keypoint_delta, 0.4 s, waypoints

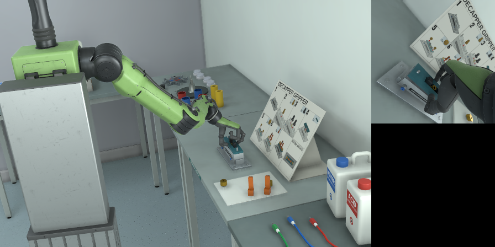R 106 924 1887, 7 97 -22, 97 -2 23, 22, tips 17 21 106, 18 73 108, 6 45 63, -10 43 56. Base. Camera 979, -4 39 92, 100 10 0

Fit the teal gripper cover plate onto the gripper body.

R501504497514499504485499497t501516495i502484493r500500500 B500500500
